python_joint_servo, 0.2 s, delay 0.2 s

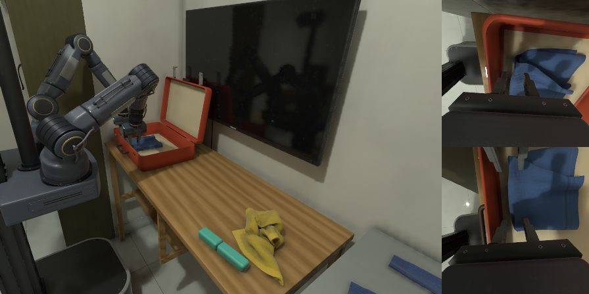R joints -16 65 29 90 -49 37 -16, 430 159 64, 2 34 -94, 100 -6 0, 34. L joints -2 36 -20 107 -5 35 76, 435 284 61, -1 -8 -100, 100 -6 0, 34. Torso joints 494. Base. Camera -46 -1067 581, 62 68 -39, 75 -66 6
right.servo_j([-0.279, 1.140, 0.513, 1.570, -0.853, 0.653, -0.279])
right.gripper.move(0.034)
left.servo_j([-0.027, 0.631, -0.356, 1.867, -0.089, 0.612, 1.324])
left.gripper.move(0.034)
torso.move(0.494)
base.move(0.000, 0.000, 0.000)

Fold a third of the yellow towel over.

right.servo_j([-0.243, 1.016, 0.584, 1.587, -0.776, 0.777, -0.334])
right.gripper.move(0.038)
left.servo_j([-0.126, 0.514, -0.380, 1.846, -0.107, 0.764, 1.382])
left.gripper.move(0.040)
